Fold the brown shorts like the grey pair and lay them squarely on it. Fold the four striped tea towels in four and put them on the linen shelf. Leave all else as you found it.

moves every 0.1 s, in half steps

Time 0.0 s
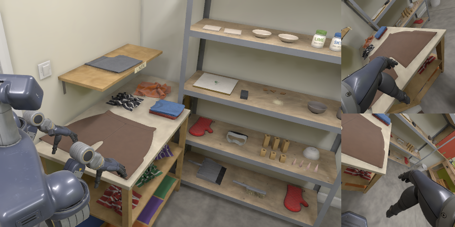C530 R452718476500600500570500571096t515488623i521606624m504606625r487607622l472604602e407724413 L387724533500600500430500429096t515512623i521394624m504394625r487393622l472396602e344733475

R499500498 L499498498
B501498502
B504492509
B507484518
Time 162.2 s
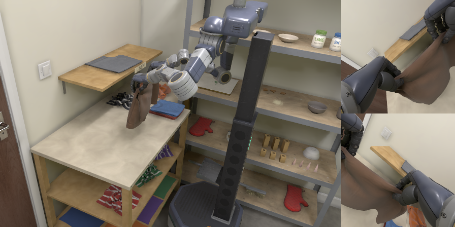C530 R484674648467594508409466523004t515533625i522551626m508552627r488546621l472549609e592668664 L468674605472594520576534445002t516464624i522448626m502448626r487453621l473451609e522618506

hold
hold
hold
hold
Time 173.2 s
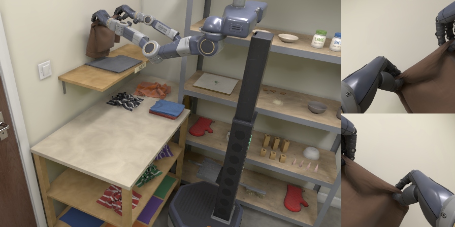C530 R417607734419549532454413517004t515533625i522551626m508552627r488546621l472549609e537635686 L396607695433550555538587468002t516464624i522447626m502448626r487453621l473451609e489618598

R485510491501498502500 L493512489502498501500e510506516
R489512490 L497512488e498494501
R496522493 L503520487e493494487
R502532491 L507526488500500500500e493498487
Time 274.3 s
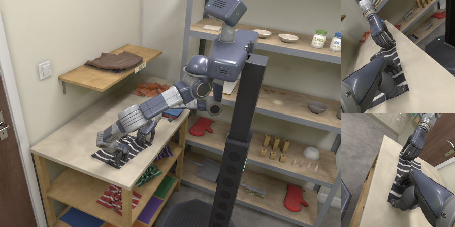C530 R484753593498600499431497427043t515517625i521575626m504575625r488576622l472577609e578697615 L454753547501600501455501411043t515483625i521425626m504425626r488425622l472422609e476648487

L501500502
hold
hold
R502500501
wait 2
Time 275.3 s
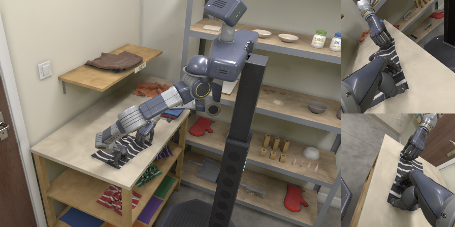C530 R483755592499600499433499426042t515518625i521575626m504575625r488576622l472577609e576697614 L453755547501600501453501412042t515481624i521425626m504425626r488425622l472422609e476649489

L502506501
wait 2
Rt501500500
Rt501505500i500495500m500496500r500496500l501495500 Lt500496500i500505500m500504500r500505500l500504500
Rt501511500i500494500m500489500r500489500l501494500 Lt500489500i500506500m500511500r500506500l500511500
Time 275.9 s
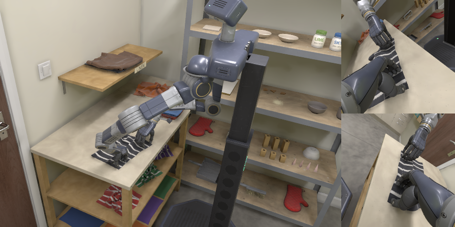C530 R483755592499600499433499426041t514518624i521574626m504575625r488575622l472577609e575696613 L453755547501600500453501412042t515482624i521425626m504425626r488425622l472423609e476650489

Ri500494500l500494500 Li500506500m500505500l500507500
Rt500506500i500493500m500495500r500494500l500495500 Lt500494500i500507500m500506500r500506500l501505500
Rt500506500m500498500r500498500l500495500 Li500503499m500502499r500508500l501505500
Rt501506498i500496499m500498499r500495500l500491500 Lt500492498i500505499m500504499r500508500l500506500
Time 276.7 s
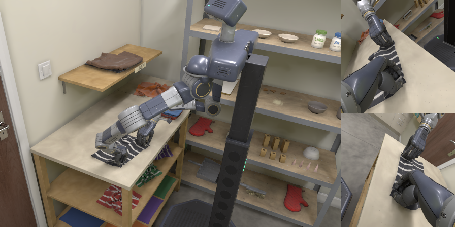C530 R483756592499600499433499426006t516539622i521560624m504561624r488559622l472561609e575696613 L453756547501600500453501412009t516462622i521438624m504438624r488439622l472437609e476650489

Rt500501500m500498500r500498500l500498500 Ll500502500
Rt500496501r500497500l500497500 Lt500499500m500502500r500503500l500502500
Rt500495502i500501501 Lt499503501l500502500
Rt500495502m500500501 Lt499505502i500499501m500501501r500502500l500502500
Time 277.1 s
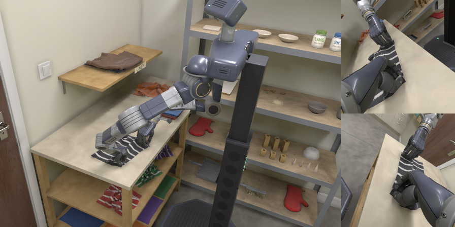C530 R483756592499600499433499426005t516538622i521559624m504559624r488557622l472558609e576696613 L453756547501600501453501412005t516460621i521441623m504440624r488442622l472440609e476650489

Rt500496502 Lt499506502
Rr500498499l500499500 Lt500505502r500502500
Rm500499500r500498499l500498500 Lt500503501l500502500
Rr500498500 Lt500502501i500499501
Rr500498500 Lt500502501
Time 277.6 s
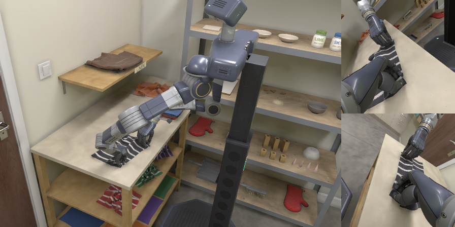C530 R483756592499600499433499426008t516536624i521559625m504558625r488555622l472556609e576696613 L453756547501600501453501412010t515465623i521441625m504440625r488444622l472442609e476650489

Rt500499500i500499500m500499500 Lt500501500m500501500r500501500
R502502501499500502500t500504499i500497500m500498500 L502502499502500499500t500496499i500502500m500503500l500501500
R502502501497500503500t500508497i500495499m500497499 L502502499504500499500t501492498i500504499m500504500r500501500
R502502501497500503500l500499500 L502502499504500499500m500504499
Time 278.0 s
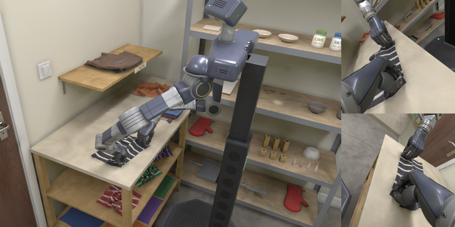C530 R483756592497600498433497426001t516540622i521556624m504557625r488554622l472556609e576696614 L453756547502600503453503412004t516461622i521443624m504442625r488445622l472443609e476651489

R502502501497500503500t500507498i499496499m500497499r500498500 Lt501494498i500504499m500504499r500502500l500501500
L499502498502500499500t500496499l500502500
hold
Rt501505499i500497499m500497499l500499500
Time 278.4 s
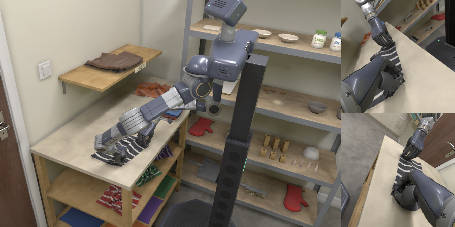C530 R483756592496600497433495426000t515541622i520556625m504556625r488553622l472555609e577696614 L453756547502600504453505412000t516459622i521443625m504444624r488447622l472445609e477652489

Ri500496499r500498499 Lt500496499i500504499m500503500r499501500
Rl501498500
Rt501505498m501497499 Lr500502500l501501500
Rm501496499r500498500 Lt500495498i499505498m500502499
hold
Rt501506498 Ll500501500
Rm500497499 Li500505499
Lt500495499
hold
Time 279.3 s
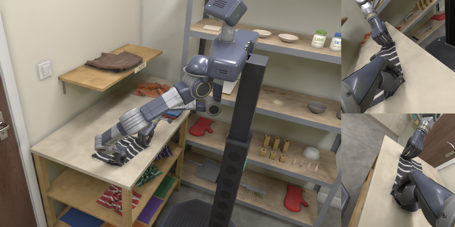C530 R483756592496600497433495426000t515541623i521556625m504555625r487552622l473553609e577696614 L453756547502600504453505412000t516459622i521444625m504445624r488449622l473447609e477652489

R502496501i500495498 L502496499496500501500m500502500
R502488501503500497500 L502490499r500501499l500501500
R500478500 L501480502497500503500t500494498i500505498m501503499
R498470499504500499500 L502470501497500503500i500506498m501504499
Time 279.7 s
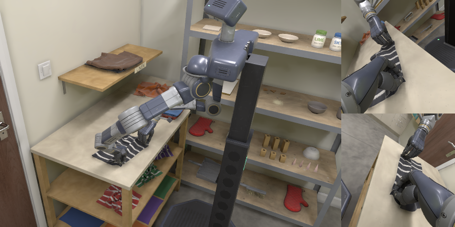C530 R483753593498600498433497426000t516541622i521555625m504554625r487551622l473553609e576697614 L453754547501600502453503412000t516458623i521444625m504445625r488449621l472448609e476649488

R496468501 L501466504r500501500
R492468502 L497468505498500501500
R488474503 L497474505l500501500
R491480504 L497482505
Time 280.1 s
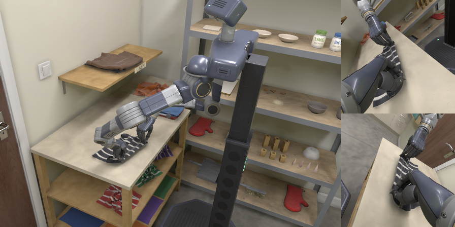C530 R481747593498600499433498426000t516541622i521555625m504554625r487551622l473553609e574696613 L452747548501600500453501412000t516459623i522445625m504446625r488450621l472448609e474643486

R495490503 L499490504
L502494501
R502498501
L502498499
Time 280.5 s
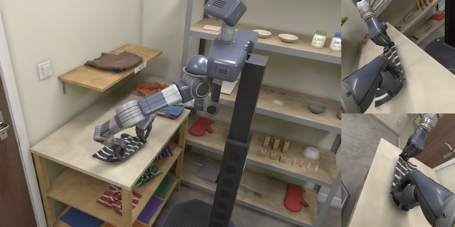C530 R480746593498600500433498426000t516541622i521555625m504554625r487551622l473553609e573696612 L452746548501600501453501412000t516459623i522445625m504446625r488450621l472449609e474642486

hold
hold
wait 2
Le509514494
Le515526488
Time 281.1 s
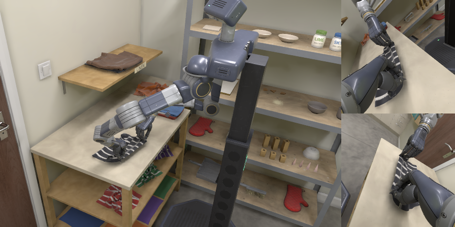C530 R480746593498600499433498426000t516541622i521555625m504554625r487551622l473553609e573696612 L452746548501600501453501412000t516459623i522445625m504446625r488450621l472449609e475644486

Le519530487
Le520530489
R501488502500502500500 L502488501500498500500e519522487
R497472503 L502472501500496500500e514500482
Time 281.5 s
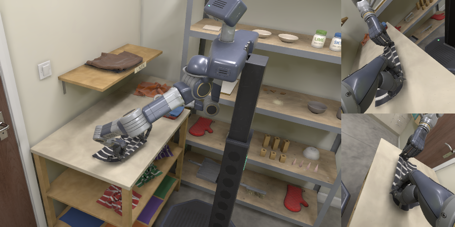C530 R480745593498600500432498426000t516541622i521555625m504554625r487551622l473553609e573696612 L452745548501600501454501411000t516459623i522445625m504446625r488450621l472449609e479649482

R495452503499504498500 L504452499499492502500e506474474
R493434504499506498500 L504434499499488502500
R491424504500506500500 L503424497498486501500
R493422504502506499500 L503420497500486500500
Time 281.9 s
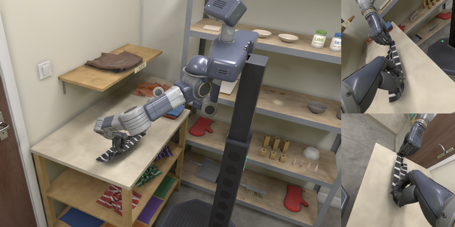C530 R478732594499600499430499429000t516541622i521555625m504554625r487551622l473553609e570696611 L452732547500600500461500408000t516459623i522445625m504446625r488450621l472449609e481640475

R499422502 L505420497500486500500
R500422500500504500500 L505422497500484500500
R502424499e468490480 L509422496500484500500
R503424497 L512422491500484500500
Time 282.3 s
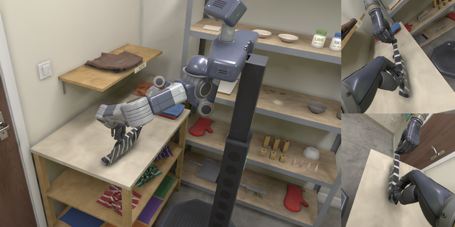C530 R477715594499600500427499431000t516541622i521555625m504554625r487551622l473553609e564695608 L453715546500600500472500404000t516459623i522445625m504446625r488450621l472449609e484627469

R503422497 L514424490500484500500
R504422499 L516424490500484500500
R506424498 L518424491499484498500
R510424497 L519424493500486500500
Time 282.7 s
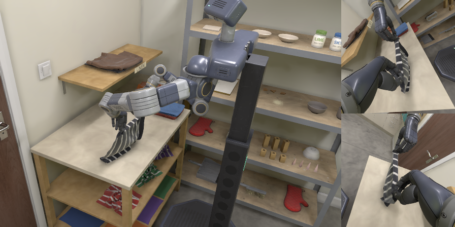C530 R478698593499600500427499431000t516541622i521555625m504554625r487551622l473553609e555692604 L456698544500600500484500401000t516459623i522445625m504446626r488450621l472449609e490614463

R514426496500502500500 L521424494500488500500
R517426495 L523424494500488500500e539460482
R517434495 L523434494500490500500e538482480
R515450496499502498500 L517452494500494500500e529492484
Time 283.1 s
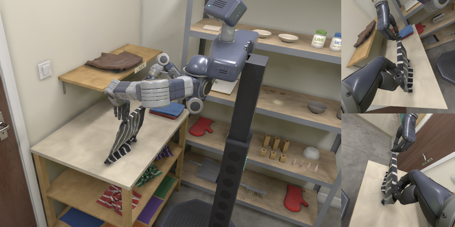C530 R481682592499600500427499432000t516541622i521555625m504554625r487551622l473553609e547688600 L460682542500600500493500400000t516459623i522445625m504446626r488450621l472449609e499604459

R510472497 L509472496499496498500
R504488501 L504488501
L503496503500500500500
hold
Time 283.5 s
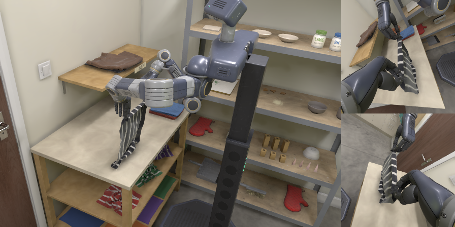C530 R482678592500600500426500433000t516541622i521555625m504554625r487551622l473553609e544686599 L461678542500600500495500400000t516459623i522445625m504446626r488450621l472449609e501603458

hold
R504496499e502494493 L504496499
R502486499e500484494 L504486499e498488501
R502470501e499470498 L504470501e498474501
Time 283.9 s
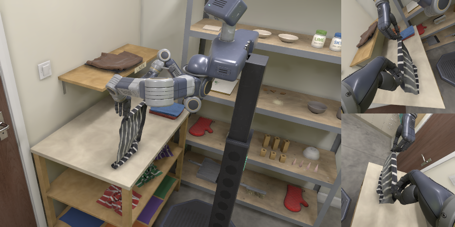C530 R482677591500600500426499433000t516541622i521555625m504554625r487551622l473553609e544685598 L461677542500600500495500400000t516459623i522445625m504446626r488450621l472449609e501602458

R503458503e498460501 L502456501e498462501
R502448501e493452498 L502448501e500454500
R504446501e491452498 L502446501e501454502
R504454501e496456499 L504454501e498458501
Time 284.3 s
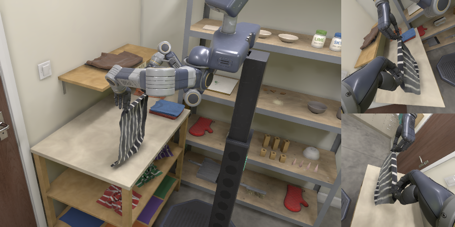C530 R482666592500600500426499433000t516541622i521555625m504554625r487551622l473553609e543675598 L461666542500600500495500400000t516459623i522445625m504446626r488450621l472449609e501592458

R502458501e500458500 L504458501e498460501
R502458501e500458500 L502458501e498460501
R504460501e500460500 L502458501e498460501
R504462501e500462500 L502462501e498464501
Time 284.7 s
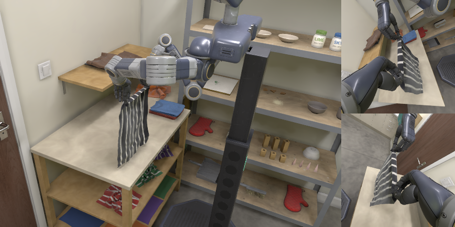C530 R482657591500600500426500433000t516541622i521555625m504554625r487551622l473553609e543666598 L461657542500600500495500400000t516459623i522445625m504446626r488450621l472449609e501583458

R502462501e500462500 L504462501e498464501
R502468501e507464502 L504468501e496466501
R504484501e509476504 L502482501e494478502
R504496501
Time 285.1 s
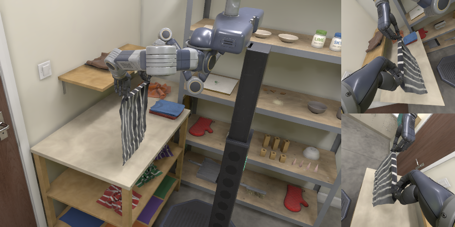C530 R482651591500600500426500433000t516541622i521555625m504554625r487551622l473553609e544658598 L461651542500600500495500400000t516459623i522445625m504446626r488450621l472449609e501575458

hold
hold
hold
hold
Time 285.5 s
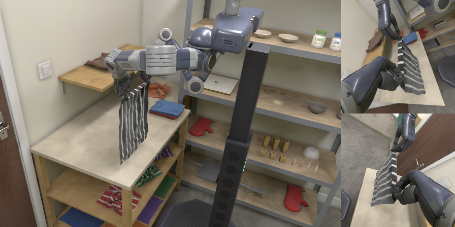C530 R481651591500600500426500433000t516541622i521555625m504554625r487551622l473553609e544659598 L461651542500600500495500400000t516459623i522445625m504446626r488450621l472449609e501576458

hold
hold
hold
hold
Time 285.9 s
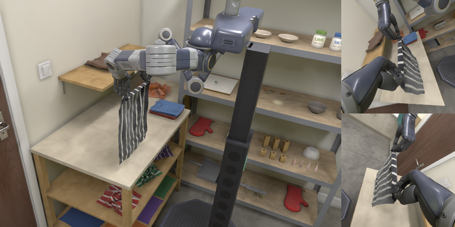C530 R482651591500600500426500433000t516541622i521555625m504554625r487551622l473553609e544659598 L461651542500600500495500400000t516459623i522445625m504446626r488450621l472449609e501576458

hold
hold
hold
hold
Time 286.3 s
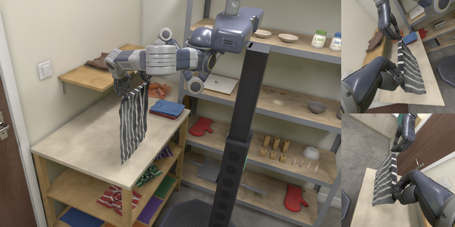C530 R482651591500600500426500433000t516541622i521555625m504554625r487551622l473553609e544659598 L461651542500600500495500400000t516459623i522445625m504446626r488450621l472449609e501576458

hold
hold
hold
hold
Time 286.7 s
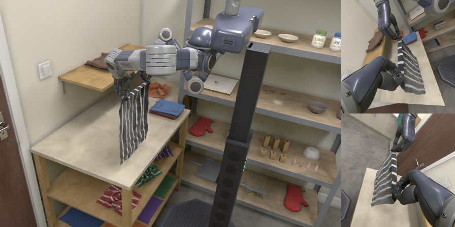C530 R482651591500600500426500433000t516541622i521555625m504554625r487551622l473553609e544659598 L461651542500600500495500400000t516459623i522445625m504446626r488450621l472449609e501576458

hold
hold
hold
hold
hold
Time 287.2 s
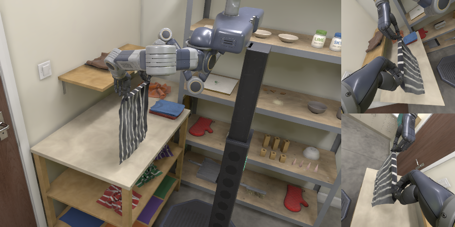C530 R482651591500600500426500433000t516541622i521555625m504554625r487551622l473553609e544659598 L461651542500600500495500400000t516459623i522445625m504446626r488450621l472449609e501576458

hold
hold
hold
hold
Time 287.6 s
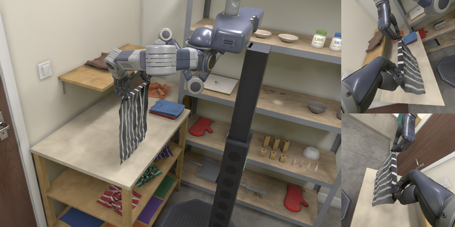C530 R482651591500600500426500433000t516541622i521555625m504554625r487551622l473553609e544659598 L461651542500600500495500400000t516459623i522445625m504446626r488450621l472449609e501576458

hold
hold
R516504498 L515504496
R529510492 L529510490
R540518487 L540516487
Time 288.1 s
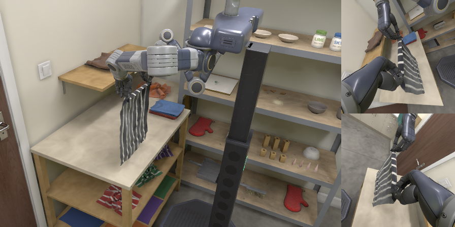C530 R484652591500600500426500433000t516541622i521555625m504554625r487551622l473553609e547660599 L463652540500600500495500400000t516459623i522445625m504446626r488450621l472449609e503576457

R543526484 L544524486
R534534489 L534534489
R519540495 L521540492
R508546500 L510544497
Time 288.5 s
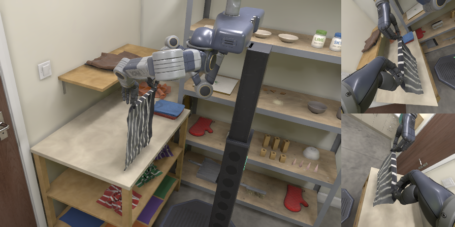C530 R491659588499600500426499433000t516541622i521555625m504554625r487551622l473553609e558665603 L470659538500600500495500400000t516459623i522445625m504446626r488450621l472449609e506578454

R502548501501500502500 L502546501
R489538507503500503500 L489538507501500504500
R474528513504500507500 L474528513502500508500
R463522518503500510500 L463522516503500510500
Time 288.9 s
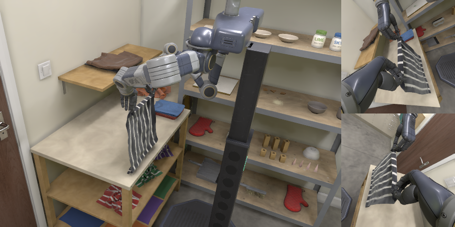C530 R488668589497600502426499432000t516541622i521555625m504554625r487551622l473553609e564667606 L467668539498600501495501400000t516459623i522445625m504446626r488450621l472449609e502584455

R456520520503500510500 L456520520504500509500e472534511
R456522520502500508500 L456522522504500507500e471538514
R460524521504500507500 L459524519502500508500e474536513
R463524518504500507500 L463522518503500510500e478528512
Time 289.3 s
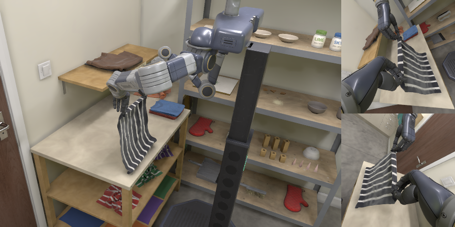C530 R477673593491600504427496432000t516541622i521555625m504554625r487551622l473553609e562666606 L457674543492600503495503400000t516459623i522445625m504446626r488450621l472449609e496591458

R463522518503500510500 L465522517503500510500e477526514
R463522518503500510500 L465524517502500508500e479532516
R465522517502500508500 L465522517504500507500e481534515
R473518513502500506500 L471518514503500505500e483526515
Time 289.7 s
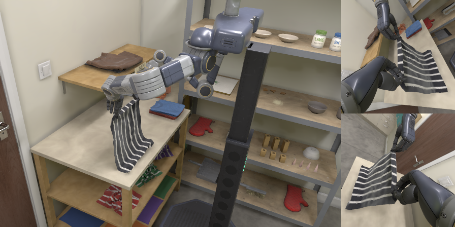C530 R468679597486599506427493432000t516541622i521555625m504554625r487551622l473553609e559666606 L448679547486599506494505400000t516459623i522445625m504446626r488450621l472449609e492598461

R482514511502500506500 L482514509501500504500e490518509
R491506506 L493506506
hold
R504498501
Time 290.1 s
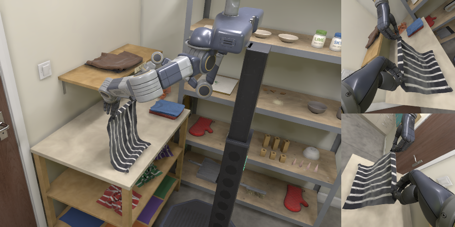C530 R465681598483598506427492432000t516541622i521555625m504554625r487551622l473553609e559666606 L445681548485599506494505400000t516459623i522445625m504446626r488450621l472449609e490600463

hold
hold
hold
hold
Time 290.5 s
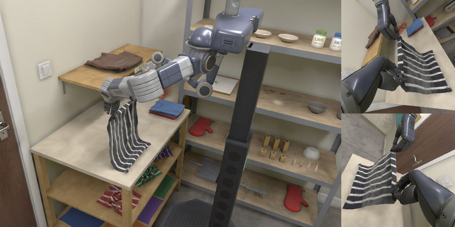C530 R465681598483598506427492432000t516541622i521555625m504554625r487551622l473553609e559666606 L445681548484599506494505400000t516459623i522445625m504446626r488450621l472449609e490600463

L502498501
hold
hold
hold
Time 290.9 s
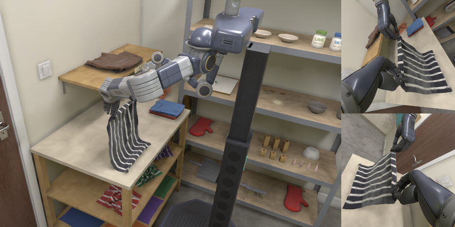C530 R465681598483598506427492432000t516541622i521555625m504554625r487551622l473553609e559666606 L445681548485599506494505400000t516459623i522445625m504446626r488450621l472449609e490600463

hold
hold
hold
hold
R495506503501502502500 L495506505501498502500
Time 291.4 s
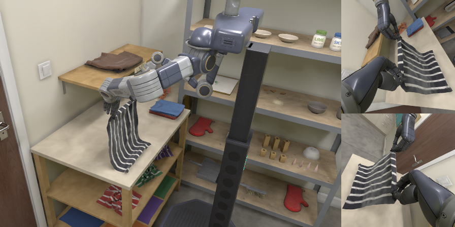C530 R465681598483598506427492432000t516541622i521555625m504554625r487551622l473553609e559666606 L445681548485599506494505400000t516459623i522445625m504446626r488450621l472449609e490600463

R486516508501502504500 L486514508501498504500
R476524512502502506500 L476524510504498507500
R469532514502502508500 L469532514504496509500
R467534515503504510500 L467536515504496507500
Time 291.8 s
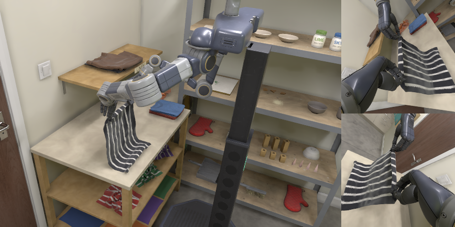C530 R460686600480598508426490433000t516541622i521555625m504554625r487551622l473553609e558666606 L439686550480598508496508400000t516459623i522445625m504446626r488450621l472449609e489606465

R467534515503504510500 L467536515504496507500
R469536514503504510500 L469534514504496509500
R469536514503504510500e490494492 L469534514504496509500
R469536514503502510500 L469536514504494509500
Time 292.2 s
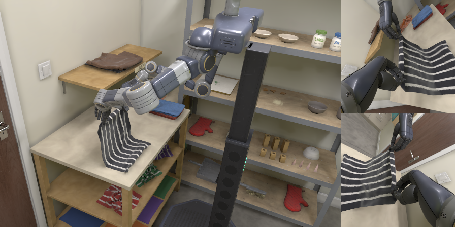C530 R451694604474596511425486435000t516541622i521555625m504554625r487551622l473553609e556665606 L431695554474596511499511401000t516459623i522445625m504446626r488450621l472449609e487615469

R468536512503502510500 L468536512504494509500
R469538514503504510500 L469536514504496509500
R471538514503504510500 L469538514504498509500
R471538514503504510500 L471538514504498509500
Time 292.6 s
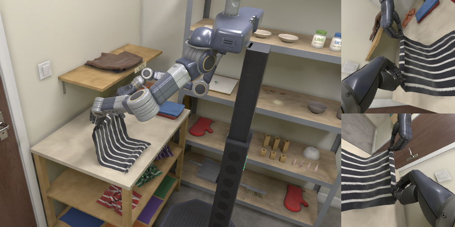C530 R443703607467594513425483436000t516541622i521555625m504554625r487551622l473553609e554664605 L423703557468594513501514401000t516459623i522445625m504446626r488450621l472449609e487626475

R471538514503502510500 L471538514504496509500
R472540511503502510500 L471540514504496507500t500493498
R472542511 L474542511502498506500
R478538510 L481540507501500502500
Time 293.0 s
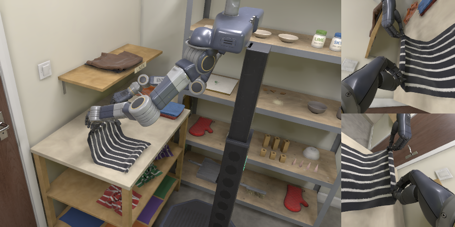C530 R436712609463592515425480437000t516542622i521555625m504554625r487551622l473553609e549662606 L416713559463592515502517402000t516459623i522445625m504446626r488450621l472449609e488636484

R491534504499500498500 L491536504499500498500i499506498m500504498r500501500
R519524493496500493500 L517524495496500493500
R543514484495500489500 L543512484493500489500
R555512481495500487500 L554508478493500487500
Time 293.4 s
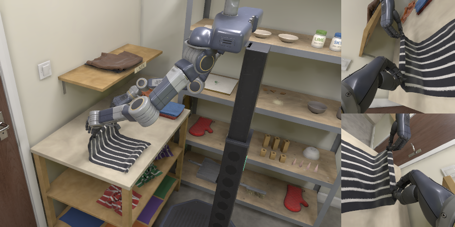C530 R438719608467594513424482438000t516542622i521555625m504554625r487551622l473553609e549663607 L419719558468594513503514401000t516459623i521445625m504446625r488451621l472449609e488638485

R555514479494500485500 L554512478494500485500
R549518481496498485500 L549518481494502485500
R545524484495498487500 L543522484495502487500
R542526485495496487500 L542526485495502487500
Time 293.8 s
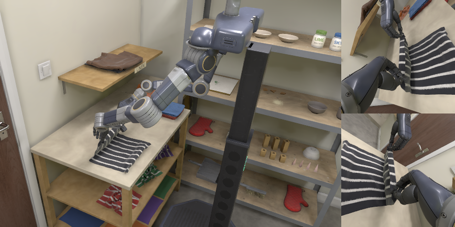C530 R450723603477597509423488438000t516541622i521555625m504554625r487551622l473553609e555665607 L430723553478597509503510401000t516459623i521445625m504446625r488451621l472449609e489636481

R542528485494496485500 L543528484493502487500
R543528484495498487500 L543528484493504487500
R543530484496496486500e511502495 L542526485495504487500
R540532485497496488500 L542530485495504487500
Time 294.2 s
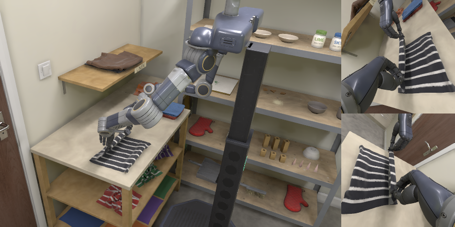C530 R459730600488599505424494436000t516541622i521555625m504554625r487551622l473553609e558666607 L439730550488599505501505400000t516459623i521445625m504446625r488451621l472449609e490636480

R538534486495496489500 L540534485495506489500
R538536488495496489500 L538534486495508489500
R536536488495496489500 L536534486495506489500
R536536486496496491500 L536536488496504491500
